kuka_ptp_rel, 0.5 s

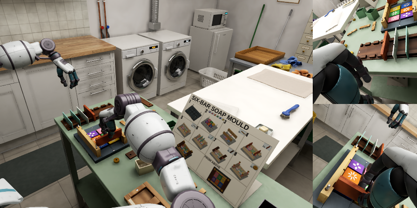R joints 125 52 -74 118 103 -64 -10, 636 -60 100, 0 6 -100, 25 97 6, 6, tips 22 46 153, 33 72 155, 10 72 154. L joints 149 62 -106 73 131 -77 -61, 803 455 133, 0 0 -100, -35 94 0, 27, tips 21 -34 153, 34 -82 154, 9 -82 154. Torso joints 257. Base. Camera 116 -646 728, 72 46 -52, 56 -83 4

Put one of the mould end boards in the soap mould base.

R: PTP_REL {A1 -1.82, A2 0.26, A3 -0.49, A4 0.55, A5 -1.66, A6 1.20, A7 -0.29}
R: GRIP(0.0)
L: GRIP(27.5)
